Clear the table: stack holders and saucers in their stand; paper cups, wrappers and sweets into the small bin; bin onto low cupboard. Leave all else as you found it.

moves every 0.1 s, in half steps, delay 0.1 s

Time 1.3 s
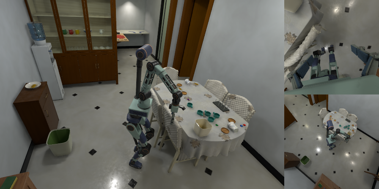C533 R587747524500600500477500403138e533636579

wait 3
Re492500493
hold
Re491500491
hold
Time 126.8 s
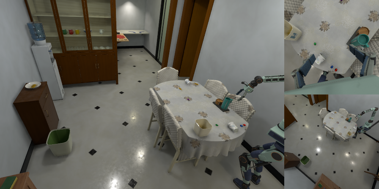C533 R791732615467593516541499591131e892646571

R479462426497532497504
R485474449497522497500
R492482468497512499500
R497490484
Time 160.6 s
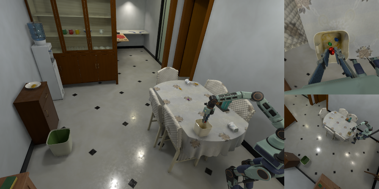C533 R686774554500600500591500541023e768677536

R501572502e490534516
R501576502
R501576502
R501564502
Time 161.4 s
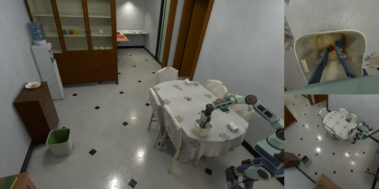C533 R686800555500600500592500540036e762690540

hold
hold
R500466500
R500430500
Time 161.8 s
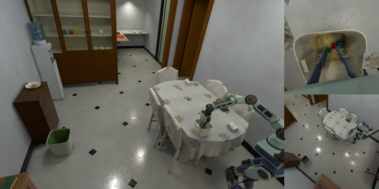C533 R686799555500600500592500540040e763689540

R502400499e524456491
R507392501500500500506
R541414507498502501500
R576444511497504499513
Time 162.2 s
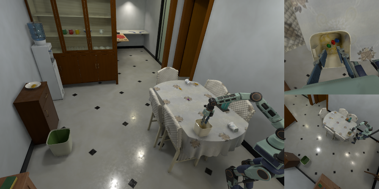C533 R688778555499600500592501540045e768680538

R605476517499506498500
R616500517499506498511e586446504
R620510517499506498500e585456503
R621510519499506498510e583458494
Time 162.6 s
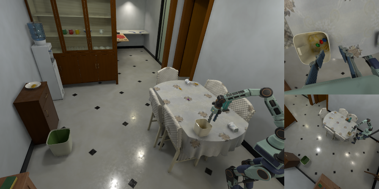C533 R710774558499600500593501536063e784666538

R618510518497506499500e578462488
R621510519497508499510e575466485
R622510521499508498500e573468482
R621508519499506498511e570472479
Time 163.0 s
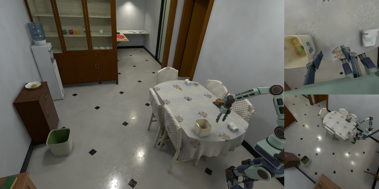C533 R737776563499600500595501531078e802658536

R620508517499506498500e566476476
R621510519499506498511e563478475
R621510519499506498500e561482474
R621510519501506497510e558486473
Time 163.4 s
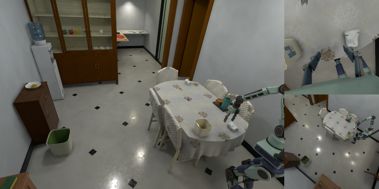C533 R763778567499600500596501527095e817652531

R614510518501506497500
R604512516499506498503
R573522510
R540532506499502498500
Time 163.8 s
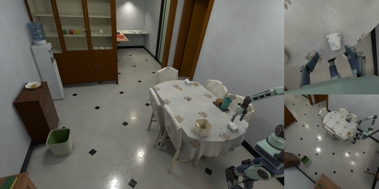C533 R787781571499600500597501522104e829649526

R515528504
R505518502
R500510500
hold
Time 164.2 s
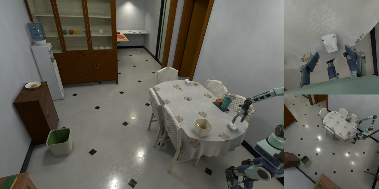C533 R790786571500600499598501522104e831651528

hold
hold
R500516500
R499536498
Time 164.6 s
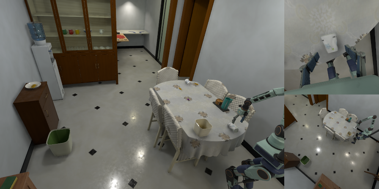C533 R790787571500600499598500522104e831652529

R497550499
R497556499
R497560499503500501500e487530539
R499558498e484530536
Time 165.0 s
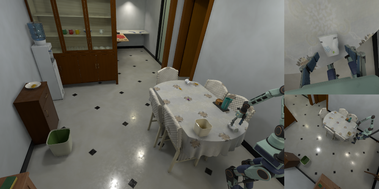C533 R790798571500600499598500522104e828657536

R499550498e481526531
R497538499502502499461e484520523
R500522500e489512514
R500508500e493504503
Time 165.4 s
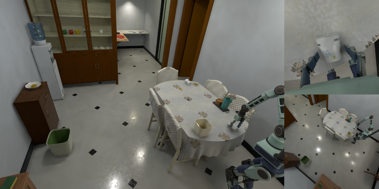C533 R789808571500600500598500521101e825662543

hold
hold
hold
hold
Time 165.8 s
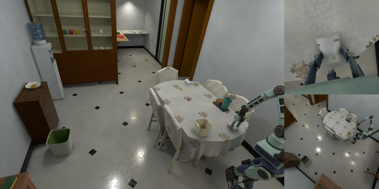C533 R789808571500600501598500521068e824663543

hold
R500500500500500500497
hold
hold
R496474500500496500500
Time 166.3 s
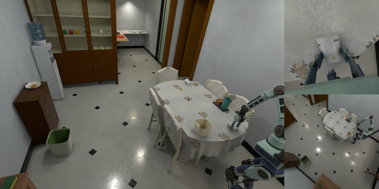C533 R789808571500600501598500521065e824663543

R486448498500492500500
R464434493500484500500
R438434489500472500500
R412440486500460500500
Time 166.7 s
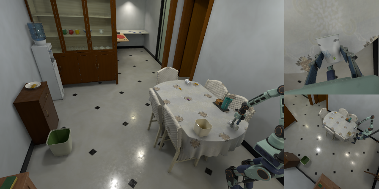C533 R784797570500600501595500530065e826658538

R397448482497452499500
R388454481497450499500e468508512
R385456481498448501500e468512517
R390458481501450502500e464514517
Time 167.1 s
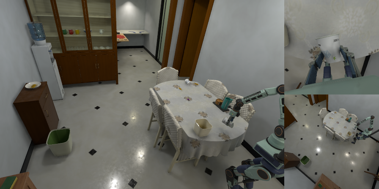C533 R761786566500600500579500562064e819656536

R390458481501450502500
R388456481500448500500
R388456481500450500500
R388458481500450500500
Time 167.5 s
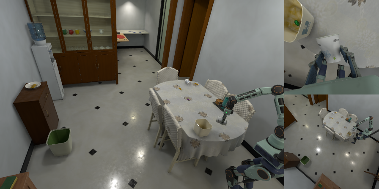C533 R737776561501600500549500587064e810660540

R392458482501450502500e443534520
R390458481499450503500
R390458481498450501500
R387460480500448500500
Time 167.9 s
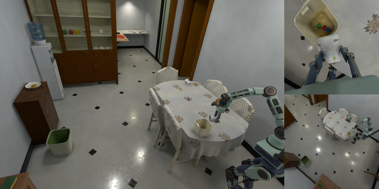C533 R713767557500600499513501599064e796667543

R390470481503450501500
R412500486501460502500
R434530491501470502500e444548504
R463540495501484502500e468536506
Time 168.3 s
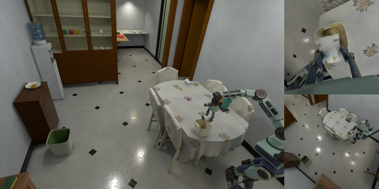C533 R691763553501600499479501598064e778676543

R486532498501494502500e489518505
R498518501e502506504
R501510502
R501504502501500502500
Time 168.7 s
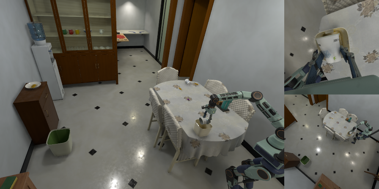C533 R688769552501600500473501596064e773682543

R500500500
hold
hold
R500524500
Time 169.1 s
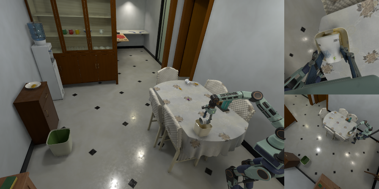C533 R688769553500600500473500596064e773682544

R500548500
R499568498
R499578498
R500584500e489540514
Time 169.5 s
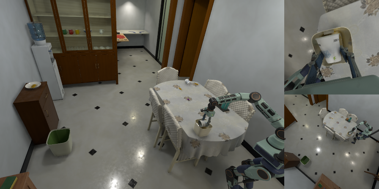C533 R688781552500600500473500596064e772685545

R502584499e490544516
R500570500
R498550501500502500509
R499528503
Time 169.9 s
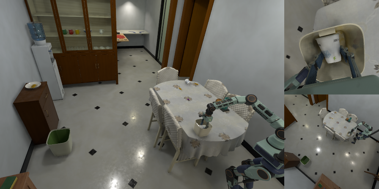C533 R688798552500600500474500597065e768695547

R499510507501500502518
R498500510
R500498509
hold
